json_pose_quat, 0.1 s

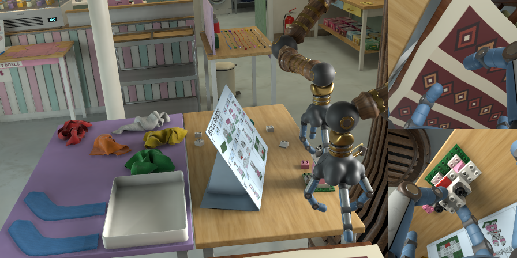R 374 312 142, 1 2 -100, 100 -9 1, 25, tips 0 -23 178, 117 0 176, 0 22 178, -118 0 176. L 451 706 158, 0 0 -100, -99 15 0, 53, tips 0 36 166, 146 0 158, 0 -36 166, -146 0 158. Base. Camera 858 1739 909, -2 -91 -41, -99 6 -8
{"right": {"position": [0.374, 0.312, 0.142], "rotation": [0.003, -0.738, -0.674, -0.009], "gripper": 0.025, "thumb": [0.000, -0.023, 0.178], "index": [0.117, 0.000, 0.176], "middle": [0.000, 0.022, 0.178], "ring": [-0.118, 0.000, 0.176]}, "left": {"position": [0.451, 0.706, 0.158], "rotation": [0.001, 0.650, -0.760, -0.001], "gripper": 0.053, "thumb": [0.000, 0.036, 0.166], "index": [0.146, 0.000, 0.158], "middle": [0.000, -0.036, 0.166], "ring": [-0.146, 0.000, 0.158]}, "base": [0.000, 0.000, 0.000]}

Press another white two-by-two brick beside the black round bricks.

{"right": {"position": [0.374, 0.311, 0.132], "rotation": [0.002, -0.738, -0.674, -0.009], "gripper": 0.009, "thumb": [0.000, 0.008, 0.159], "index": [0.118, 0.000, 0.176], "middle": [0.000, -0.022, 0.146]}}
